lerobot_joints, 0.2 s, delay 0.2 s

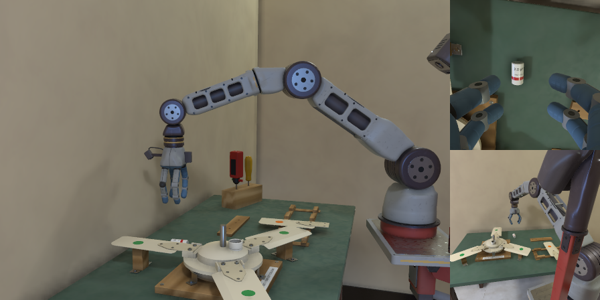R joints -8 48 62 -1 70 102, 1000 102 955, 0 -1 -100, -6 -100 1, 52, tips 18 -34 147, 18 34 147, -18 34 147, -18 -34 147. Torso joints 365. Base. Camera 702 1385 1264, 11 -99 -13, -99 -11 0
{"j1.pos": -8.4, "j2.pos": 48.3, "j3.pos": 61.7, "j4.pos": -0.6, "j5.pos": 70.2, "j6.pos": 102.3, "grip.pos": 41, "thumb_x.pos": 18.0, "thumb_y.pos": -34.0, "thumb_z.pos": 146.5, "index_x.pos": 18.4, "index_y.pos": 34.1, "index_z.pos": 146.6, "middle_x.pos": -18.4, "middle_y.pos": 33.9, "middle_z.pos": 146.7, "ring_x.pos": -18.4, "ring_y.pos": -33.9, "ring_z.pos": 146.6, "t1.pos": 365.1, "forward.pos": 0.0, "left.pos": 0.0, "turn_left.pos": 0.0}

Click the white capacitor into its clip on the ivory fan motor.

{"j1.pos": -9.5, "j2.pos": 53.4, "j3.pos": 64.0, "j4.pos": -0.5, "j5.pos": 62.7, "j6.pos": 106.5, "grip.pos": 41, "thumb_x.pos": 18.3, "thumb_y.pos": -34.3, "thumb_z.pos": 146.6, "index_x.pos": 18.4, "index_y.pos": 34.6, "index_z.pos": 146.6, "middle_x.pos": -18.4, "middle_y.pos": 33.6, "middle_z.pos": 146.7, "ring_x.pos": -18.4, "ring_y.pos": -34.3, "ring_z.pos": 146.7, "t1.pos": 365.2, "forward.pos": 0.0, "left.pos": 0.0, "turn_left.pos": 0.0}
